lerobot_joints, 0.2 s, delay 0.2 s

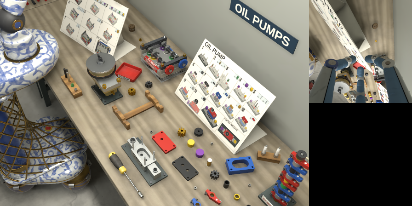R joints -13 28 -14 84 7 70 44, 560 31 316, 0 1 -100, 70 -71 0, 27, tips 0 -21 147, 18 11 146, -19 11 147. Torso joints 583. Base. Camera -114 -1368 1236, 36 56 -74, 84 -54 1
{"j1.pos": -12.9, "j2.pos": 27.5, "j3.pos": -13.5, "j4.pos": 83.5, "j5.pos": 7.0, "j6.pos": 69.8, "j7.pos": 43.8, "grip.pos": 19, "thumb_x.pos": 0.0, "thumb_y.pos": -21.0, "thumb_z.pos": 146.6, "index_x.pos": 18.4, "index_y.pos": 10.8, "index_z.pos": 146.3, "middle_x.pos": -18.6, "middle_y.pos": 10.9, "middle_z.pos": 146.9, "t1.pos": 582.8, "forward.pos": 0.0, "left.pos": 0.0, "turn_left.pos": 0.0}

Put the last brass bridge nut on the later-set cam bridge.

{"j1.pos": -12.8, "j2.pos": 27.6, "j3.pos": -13.5, "j4.pos": 83.4, "j5.pos": 7.0, "j6.pos": 69.8, "j7.pos": 43.7, "grip.pos": 18, "thumb_x.pos": 0.0, "thumb_y.pos": -21.0, "thumb_z.pos": 146.5, "index_x.pos": 17.6, "index_y.pos": 10.0, "index_z.pos": 146.3, "middle_x.pos": -18.7, "middle_y.pos": 11.0, "middle_z.pos": 146.8, "t1.pos": 582.8, "forward.pos": 72.1, "left.pos": 34.3, "turn_left.pos": -0.1}
